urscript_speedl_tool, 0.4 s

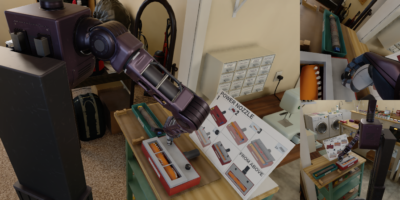R 128 778 813, -1 100 0, 26 0 96, 16, tips 13 24 104, 21 53 105, 4 53 105, -8 36 47, -18 35 43. Base. Camera 854, 2 56 83, 100 -4 0

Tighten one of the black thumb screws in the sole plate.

speedl(in_tool([-0.003, -0.002, 0.000, 0.00, -0.01, 1.97]), a=5)
rq_move(250)
set_thumb([-0.002, -0.010, 0.004])
set_index([0.000, 0.005, 0.002])
set_middle([0.001, 0.004, 0.001])
set_ring([0.000, 0.000, 0.000])
set_little([0.000, 0.000, 0.000])
set_base([0.000, 0.000, 0.000])
